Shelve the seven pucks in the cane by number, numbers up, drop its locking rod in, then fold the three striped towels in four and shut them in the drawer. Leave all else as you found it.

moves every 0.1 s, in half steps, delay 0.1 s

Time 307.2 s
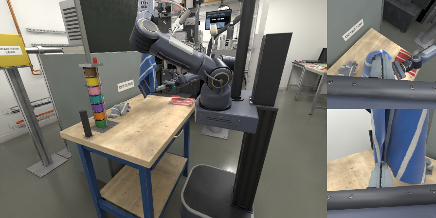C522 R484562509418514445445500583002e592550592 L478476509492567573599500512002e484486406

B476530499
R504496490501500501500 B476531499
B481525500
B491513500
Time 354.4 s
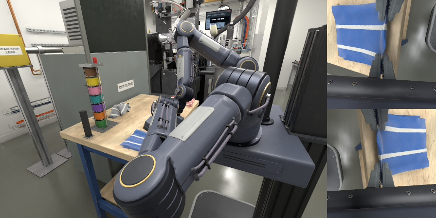C522 R495597413450586492419457540004e526482462 L486597396471589536581543460003e495550297

R528514487503500506500 L528514487502500507500
R528512490503500506500 L526512489502500504500
R518506495 L517506494
hold
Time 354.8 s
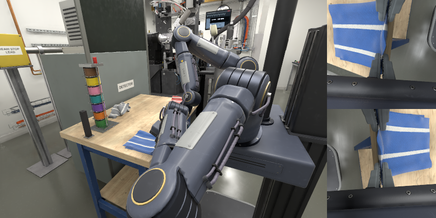C522 R500600411447585494421453539004e523487459 L491599393468587538579547461003e500553294

hold
R501496501500500500518 L501498499500500503518
R501494501 L501496499
hold
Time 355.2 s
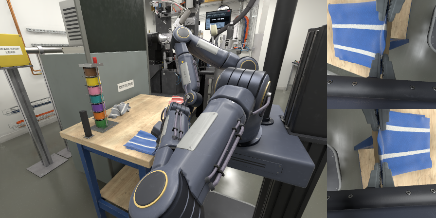C522 R500599411447585494421453539004e523486459 L491599393467587538579547461003e500553294

hold
hold
R503498500
hold
